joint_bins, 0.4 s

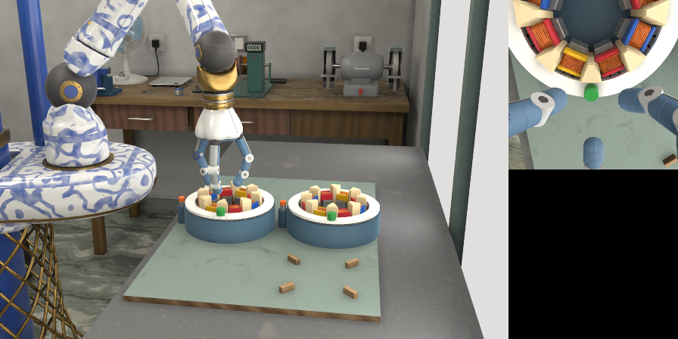R joints -13 33 -61 115 37 53 -26, 392 -232 136, 1 0 -100, 75 -66 1, 47, tips 0 -32 147, 27 16 146, -27 16 146. Torso joints 524. Base. Camera 421 -1359 528, 3 95 -31, 100 -4 -1

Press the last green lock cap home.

63 105 98 131 104 143 178 107 128 127 128 128 128 128 127 128 128 128 128 128 128
